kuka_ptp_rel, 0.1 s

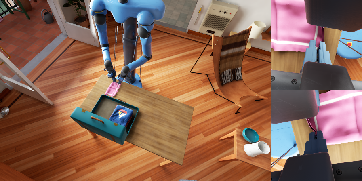R joints -36 -15 118 9 -85 -55, 320 4 22, 15 31 -94, 99 0 15, 3. L joints -23 -21 123 11 -87 -68, 318 70 23, 15 -27 -95, -99 0 -16, 7. Torso joints 674. Base. Camera 1097 530 1310, -50 -17 -85, -39 92 4

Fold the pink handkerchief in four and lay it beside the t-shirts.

R: PTP_REL {A1 -0.38, A2 -0.11, A3 1.76, A4 -0.75, A5 -0.63, A6 0.30}
R: GRIP(0.0)
L: PTP_REL {A1 -0.25, A2 -0.20, A3 1.73, A4 -0.70, A5 -0.26, A6 0.17}
L: GRIP(6.2)
